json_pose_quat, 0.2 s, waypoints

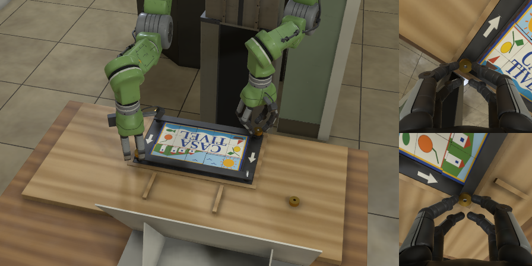R 526 -107 55, 0 0 -100, 83 56 0, 21, tips 19 -19 147, 18 18 146, -18 10 144, -18 -9 144. L 304 168 56, 0 0 -100, 65 -76 0, 21, tips 18 18 147, 18 -19 147, -18 -14 145, -18 14 145. Base. Camera 1394 402 1004, -70 -26 -66, -35 94 1
{"right": {"position": [0.526, -0.107, 0.055], "rotation": [0.001, -0.468, -0.884, 0.000], "gripper": 0.021, "thumb": [0.019, -0.019, 0.147], "index": [0.018, 0.018, 0.146], "middle": [-0.018, 0.010, 0.144], "ring": [-0.018, -0.009, 0.144]}, "left": {"position": [0.304, 0.168, 0.056], "rotation": [0.001, -0.938, -0.347, 0.002], "gripper": 0.021, "thumb": [0.018, 0.018, 0.147], "index": [0.018, -0.019, 0.147], "middle": [-0.018, -0.014, 0.145], "ring": [-0.018, 0.014, 0.145]}, "base": [0.000, 0.000, 0.000]}

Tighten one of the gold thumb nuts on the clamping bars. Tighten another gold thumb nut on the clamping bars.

{"right": {"position": [0.519, -0.111, 0.055], "rotation": [0.001, -0.677, -0.736, 0.000], "gripper": 0.005, "thumb": [0.018, -0.011, 0.145], "index": [0.020, 0.010, 0.144], "ring": [-0.018, -0.010, 0.144]}, "left": {"position": [0.301, 0.175, 0.055], "rotation": [0.002, -0.994, -0.105, 0.002], "gripper": 0.005, "thumb": [0.018, 0.013, 0.145], "index": [0.019, -0.010, 0.144], "middle": [-0.018, -0.012, 0.144], "ring": [-0.018, 0.012, 0.145]}}
